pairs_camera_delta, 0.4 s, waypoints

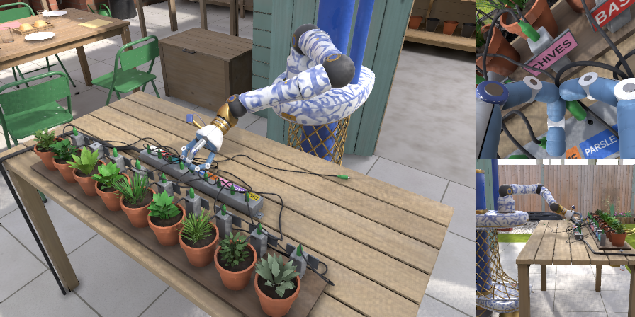R -155 22 1078, -60 76 -25, -2 30 95, 0, tips 0 -4 134, 10 7 133, -6 4 135. Base. Camera 736, -1 -81 -58

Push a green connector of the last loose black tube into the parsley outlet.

position x=+0 y=+4 z=+8 grip=-1 thumb thumb_x=+0 thumb_y=+5 thumb_z=-3 index index_x=-3 index_y=-3 index_z=-3 middle middle_x=+6 middle_y=-5 middle_z=-5 | base forward=+0 left=+0 turn_left=+0.0
